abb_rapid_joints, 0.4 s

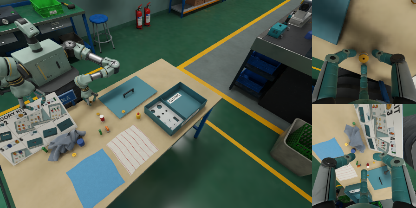R joints 129 44 -94 93 -117 144 57, 438 -259 381, 0 0 -100, -50 87 0, 50, tips 0 -33 147, 29 17 147, -29 17 147. L joints 75 26 -89 131 -143 116 26, 334 69 15, 0 0 -100, 77 -64 0, 44, tips 0 30 147, 26 -15 147, -25 -15 147. Torso joints 303. Base. Camera 1249 -343 1062, -34 54 -77, 81 59 5
T_ROB_R: MoveAbsJ [129.1,44.0,-93.9,92.9,-116.5,143.8,57.1], vmax, fine, tool0;
T_ROB_R: g_MoveTo 49.9;
T_ROB_R: Set_thumb [0.0,-32.6,146.7];
T_ROB_R: Set_index [28.7,16.5,146.5];
T_ROB_R: Set_middle [-28.7,16.5,146.5];
T_ROB_L: MoveAbsJ [74.5,25.6,-88.9,130.7,-143.3,116.2,25.9], vmax, fine, tool0;
T_ROB_L: g_MoveTo 43.8;
T_ROB_L: Set_thumb [0.0,30.3,146.8];
T_ROB_L: Set_index [25.9,-14.9,146.7];
T_ROB_L: Set_middle [-25.3,-15.2,146.7];
Set_torso [303.2];
Set_base [0.0,0.0,0.0];

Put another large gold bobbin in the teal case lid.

T_ROB_R: g_MoveTo 50.1;
T_ROB_R: Set_thumb [0.0,-32.7,146.7];
T_ROB_R: Set_index [28.5,16.5,146.8];
T_ROB_R: Set_middle [-28.5,16.5,146.8];
T_ROB_L: MoveAbsJ [74.5,25.6,-88.9,130.7,-143.4,116.1,25.9], vmax, fine, tool0;
T_ROB_L: g_MoveTo 28.8;
T_ROB_L: Set_thumb [0.0,21.6,146.8];
T_ROB_L: Set_index [19.6,-10.6,146.7];
T_ROB_L: Set_middle [-18.1,-10.5,146.8];
